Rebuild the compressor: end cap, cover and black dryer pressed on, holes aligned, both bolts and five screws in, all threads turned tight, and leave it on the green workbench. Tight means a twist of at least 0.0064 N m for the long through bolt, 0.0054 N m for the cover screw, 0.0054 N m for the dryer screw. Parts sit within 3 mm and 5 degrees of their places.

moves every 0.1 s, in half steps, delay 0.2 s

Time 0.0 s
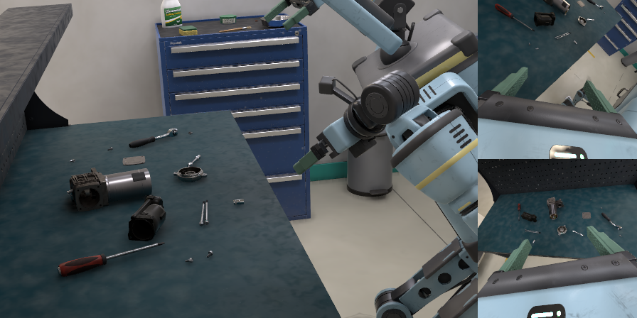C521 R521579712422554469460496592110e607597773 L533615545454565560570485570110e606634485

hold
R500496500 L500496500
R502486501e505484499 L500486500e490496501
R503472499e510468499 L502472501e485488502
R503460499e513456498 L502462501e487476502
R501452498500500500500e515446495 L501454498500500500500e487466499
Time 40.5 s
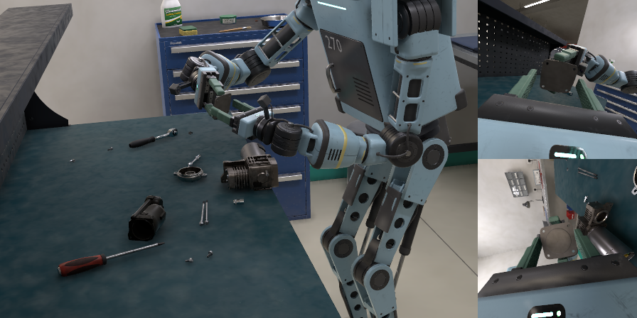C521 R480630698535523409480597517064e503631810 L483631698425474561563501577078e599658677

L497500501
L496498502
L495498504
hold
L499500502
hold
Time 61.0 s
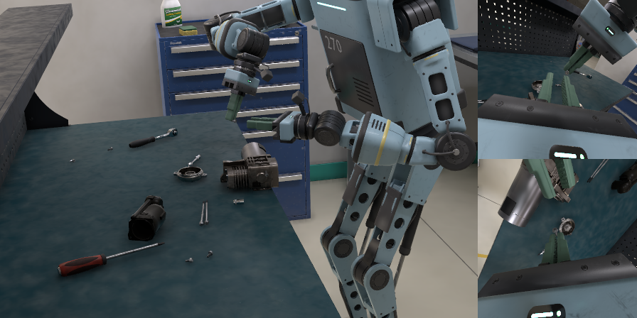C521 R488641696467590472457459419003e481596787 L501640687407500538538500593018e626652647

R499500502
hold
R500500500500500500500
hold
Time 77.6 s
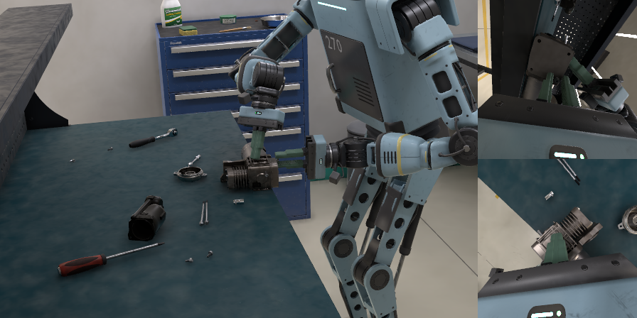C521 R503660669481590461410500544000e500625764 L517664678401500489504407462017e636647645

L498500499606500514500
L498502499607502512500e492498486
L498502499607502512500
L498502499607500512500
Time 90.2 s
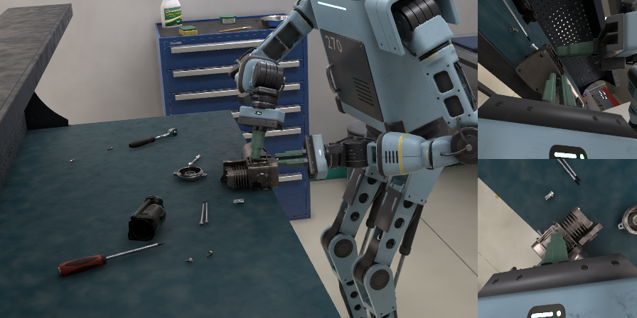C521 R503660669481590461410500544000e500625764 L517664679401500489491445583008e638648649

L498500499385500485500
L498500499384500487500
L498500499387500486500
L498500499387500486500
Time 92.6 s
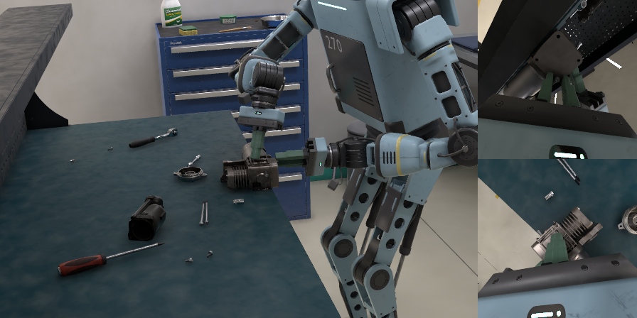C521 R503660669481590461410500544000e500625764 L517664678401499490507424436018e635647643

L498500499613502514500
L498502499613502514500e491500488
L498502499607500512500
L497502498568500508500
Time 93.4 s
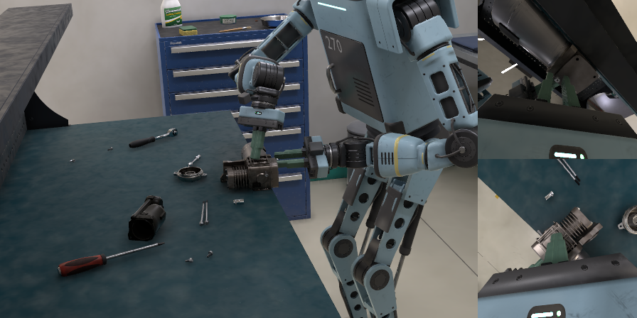C521 R503660669481590461410500544000e500625764 L517664678401500489509550414018e633647641

L498500499402500488500
L498500499387500486500
L498500499387500486500
L498500499385498485500
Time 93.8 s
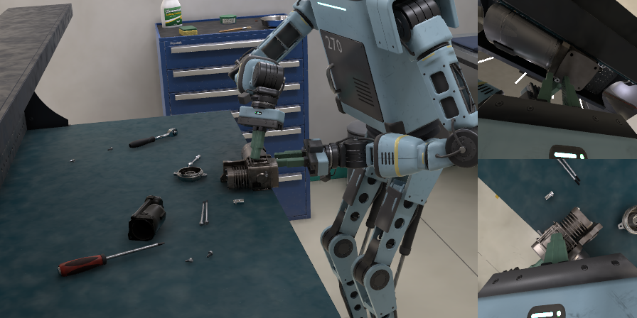C521 R503660669481590461410500544000e500625764 L517664678401499490510505401018e633647642

L497502498385498485500
L497500498387500486500e501500503
L498500496387500486500
L498500496387498486500
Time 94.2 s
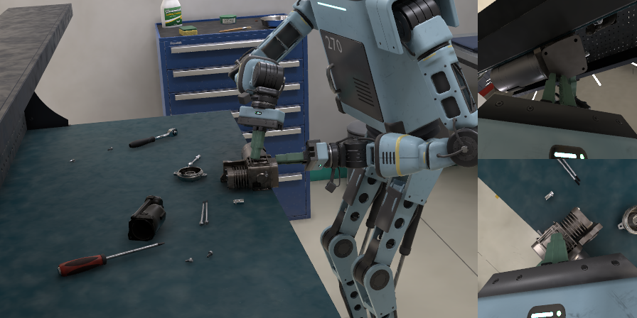C521 R503660669481590461410500544000e500625764 L517664679401499490508427432009e635647643

L498500496387498486500
L498500496385498485500
L498500496384498487500
L498500496386498488500
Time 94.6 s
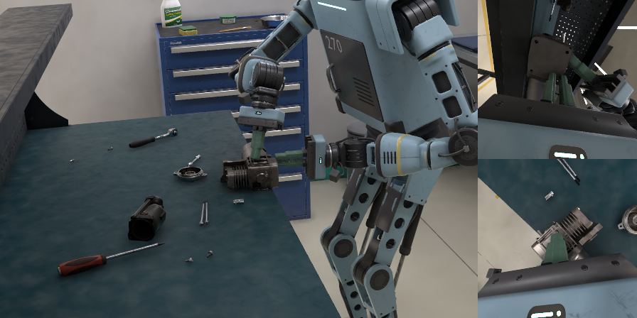C521 R503660669481590461410500544000e500625764 L517664679400500490500400501009e636647645

L499498497386500488500
L499498497387500486500
L499498497386498488500
L499498497386500488500e504500512
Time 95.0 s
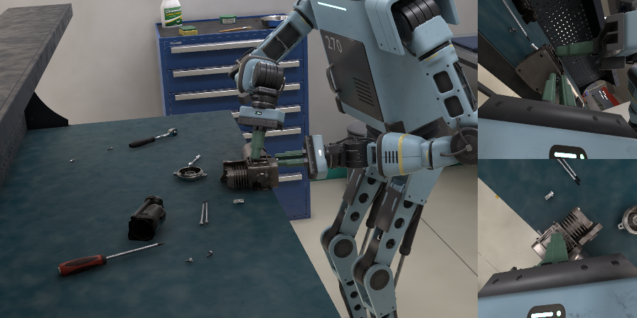C521 R503660669481590461410500544000e500625764 L517664679401500490492437577009e637648648

L499498497385500485500
L498498499386500488500
L498498499386500488500
L498498499387500486500
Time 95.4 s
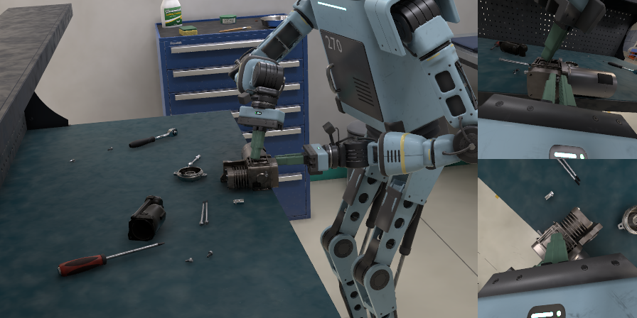C521 R503660669481590461410500544000e500625764 L517664678401500489490529595009e640648653

L500500500402500488510
L500500500482500499509
L498500499567502509500
L497500498606502514500
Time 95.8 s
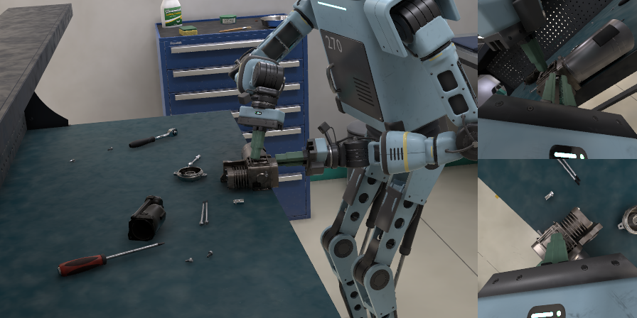C521 R503660669481590461410500544000e500625764 L517664678401500489494585552019e642648658

L498502499613500514500
L498502499615500515500
L498502499615502515500
L498502499613502514500
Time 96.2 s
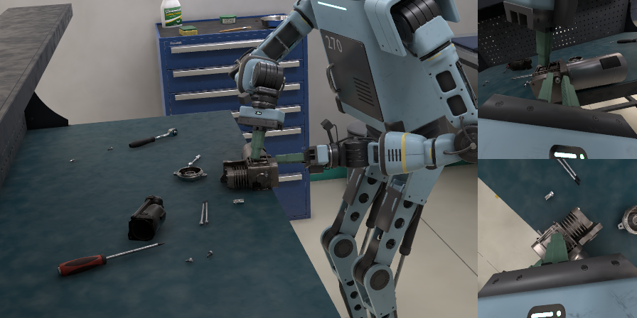C521 R503660669481590461410500544000e500625764 L517664678401499489490534593017e640648653

L498502499614500512500
L498500499616500513500
L498500499615500515500
L498502499613502514500
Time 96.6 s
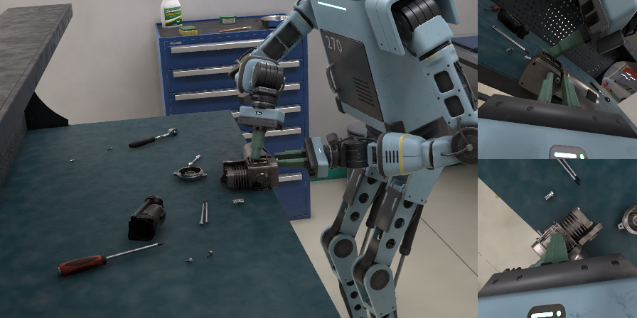C521 R503660669481590461410500544000e500625764 L517664678401500490492441580017e637647647

L498502499613502514500
L498500499615500515500
L498500499615500515500
L497502501613502514500
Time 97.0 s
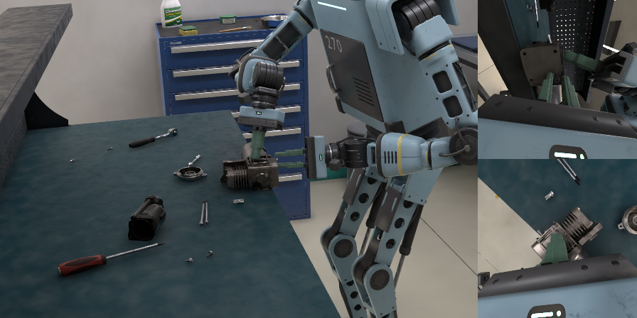C521 R503660669481590461410500544000e500625764 L517664678401499490499402517017e636647645

L498502499613502514500
L497500498615500515500
L497500498616500513500
L497500501615502515500e490498485
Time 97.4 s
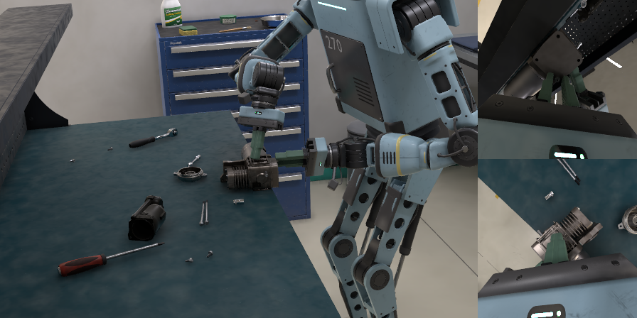C521 R503660669481590461410500544000e500625764 L517664678401499490508431428017e634647643

L497500501615502515500
L498500499613502514500
L498502499607502512500
L497502498565500508500
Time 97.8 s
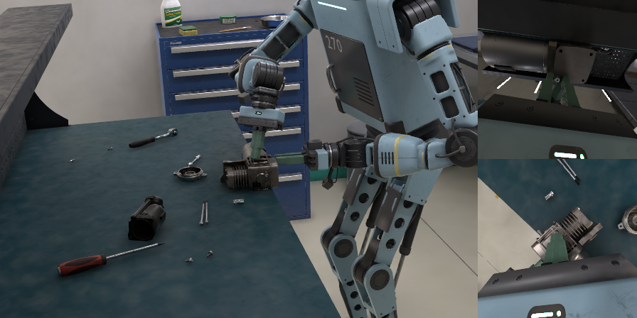C521 R503660669481590461410500544000e500625764 L517664678401499490510501401018e633647641

L497502498522500502500
L498502499504500500500
hold
hold
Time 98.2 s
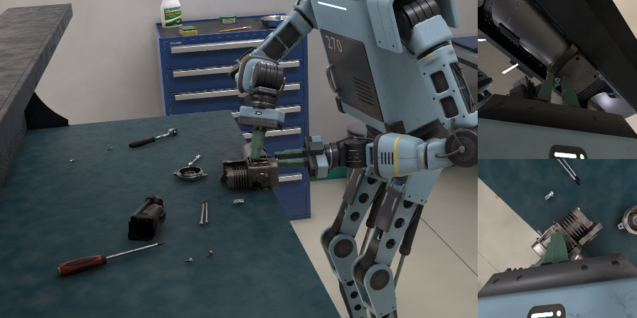C521 R503660669481590461410500544000e500625764 L517664678401499490509550414017e633647641

hold
L497500498
L497500498474500496482
L497500498427500489500
L497500498396500487500
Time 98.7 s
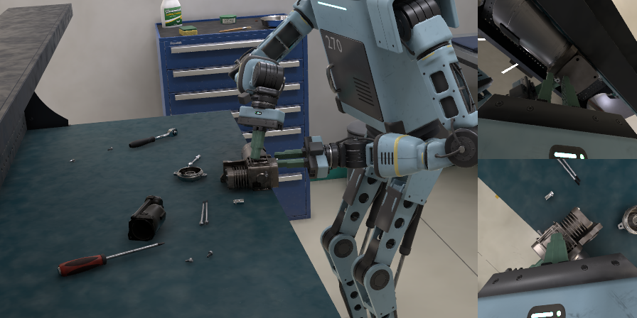C521 R503660669481590461410500544000e500625764 L517664679401499490509548412017e633647641

L497500498387500486500
L497500498385498485500
L497500498387498486500
L497500498387500486500e500500500
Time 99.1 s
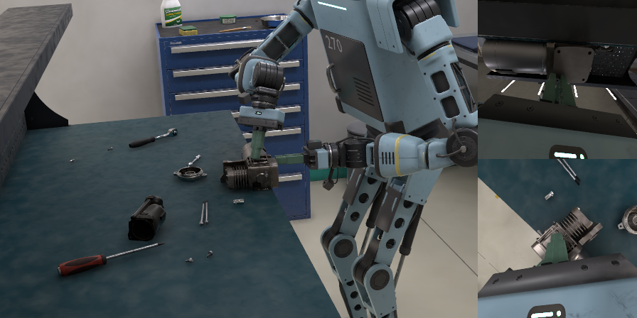C521 R503660669481590461410500544000e500625764 L517664679401500489510462408008e634647643

L497500498385500485500
L497500498385500485500
L497500498387500486500
L497500498387500486500
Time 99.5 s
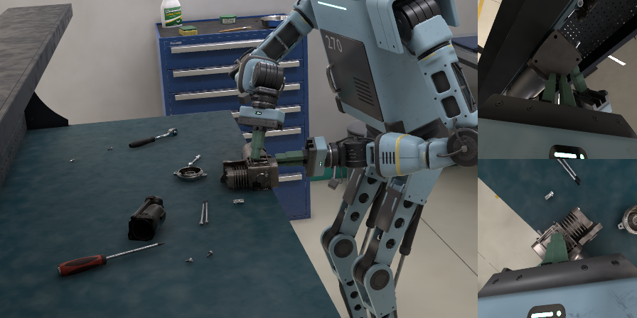C521 R503660669481590461410500544000e500625764 L517664679401500489504409459008e634647643

L498500496385500485500
L498500496385500485500
L498500496385500485500
L497500498385500485500
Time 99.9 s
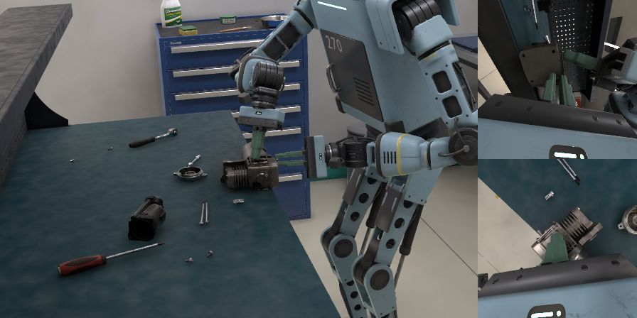C521 R503660669481590461410500544000e500625764 L517664679401500489494415553008e636647646

L498500499387500486500
L499500497387500486500
L499500497385500485500
L499500497385500485500
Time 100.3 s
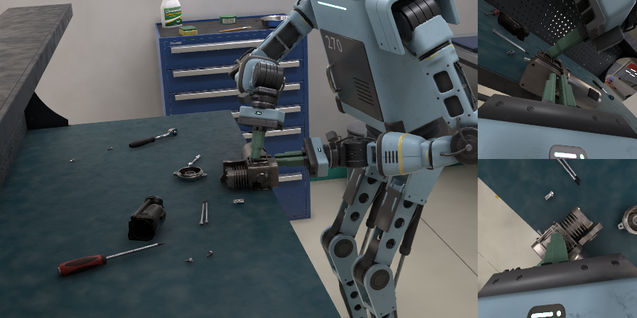C521 R503660669481590461410500544000e500625764 L517664679401500489489486598008e638648649

L499500497385500485500
L499500497385500485500
L499500497385500485500
L499500497437500493510
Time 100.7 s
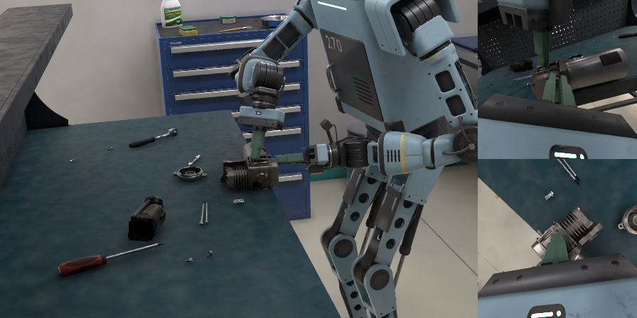C521 R503660669481590461410500544000e500625764 L517664678401500489491559581008e639648652

L499500497530500504509
L498500499593500511500
L497502501613500514500
L497502501615502515500
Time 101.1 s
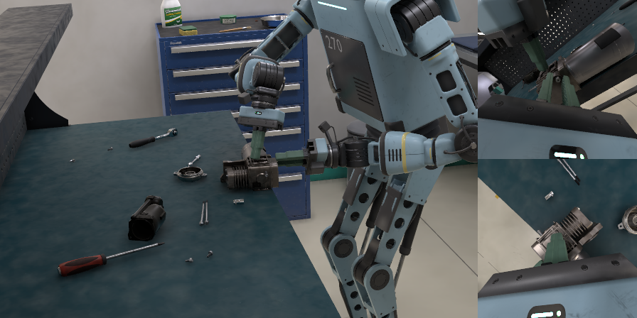C521 R503660669481590461410500544000e500625764 L517664678401500489491562578017e640648653

L498502499614500517500
L498502499613500514500
L497502498613502514500
L497500498615500515500
